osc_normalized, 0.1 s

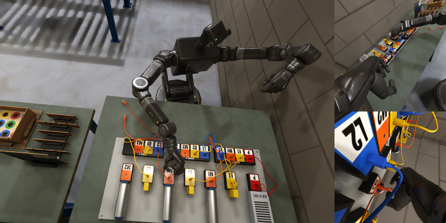R 843 -334 899, 73 -52 -45, 57 82 -3, 12, tips 17 27 108, 18 65 109, 7 44 65, -10 42 57, -22 42 52. L 537 198 1105, -18 -18 -97, -70 71 0, 12, tips 17 -28 107, 18 -66 108, 6 -44 74, -10 -40 66, -22 -39 60. Base. Camera 926 -438 1742, -45 16 -88, 19 98 8

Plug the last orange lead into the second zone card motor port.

[-0.078, 0.014, 0.108, 0.052, 0.067, -0.021, 0.75, 0.000, 0.000, 0.000, 0.000, 0.000, 0.000, -0.003, 0.002, 0.009, 0.000, -0.005, 0.006, 0.000, 0.000, 0.011, -0.003, -0.001, 0.001, 0.000, 0.000, 0.000, 0.74, 0.000, 0.000, 0.000, 0.000, 0.000, 0.000, 0.000, 0.000, 0.000, 0.000, 0.000, 0.000, 0.000, 0.000, 0.000, 0.000, 0.000, 0.000]
